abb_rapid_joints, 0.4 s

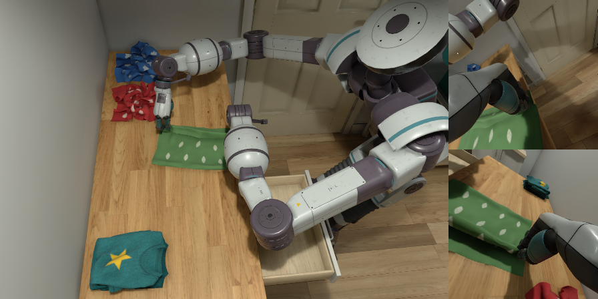R joints 78 52 -46 85 92 -72 -49, 772 -321 853, -1 0 -100, 37 93 -1, 0, tips 21 46 154, 31 63 155, 5 63 154. L joints 103 17 -93 112 74 -51 -1, 485 -240 855, 1 0 -100, 11 99 0, 0, tips 21 -46 154, 31 -63 155, 7 -63 155. Torso joints 426. Base. Camera 801 720 2019, -17 -59 -79, -98 20 5
T_ROB_R: MoveAbsJ [77.5,51.8,-46.4,84.8,92.5,-71.5,-48.7], vmax, fine, tool0;
T_ROB_R: g_MoveTo 0.0;
T_ROB_R: Set_thumb [21.4,46.4,154.1];
T_ROB_R: Set_index [30.7,63.1,155.1];
T_ROB_R: Set_middle [5.1,63.1,153.9];
T_ROB_L: MoveAbsJ [102.6,16.8,-93.2,111.5,73.8,-51.4,-1.5], vmax, fine, tool0;
T_ROB_L: g_MoveTo 0.0;
T_ROB_L: Set_thumb [20.6,-46.5,154.2];
T_ROB_L: Set_index [30.6,-62.8,155.0];
T_ROB_L: Set_middle [7.4,-62.7,154.6];
Set_torso [425.8];
Set_base [0.0,0.0,0.0];

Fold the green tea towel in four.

T_ROB_R: MoveAbsJ [75.9,51.5,-46.6,85.0,91.8,-70.0,-49.0], vmax, fine, tool0;
T_ROB_R: Set_thumb [25.7,85.0,136.4];
T_ROB_R: Set_index [27.9,37.6,143.2];
T_ROB_R: Set_middle [6.6,52.7,148.3];
T_ROB_L: MoveAbsJ [101.0,17.4,-94.1,111.6,72.0,-50.6,-1.8], vmax, fine, tool0;
T_ROB_L: Set_thumb [26.4,-85.5,136.5];
T_ROB_L: Set_index [27.8,-37.6,142.9];
T_ROB_L: Set_middle [7.1,-51.2,148.4];
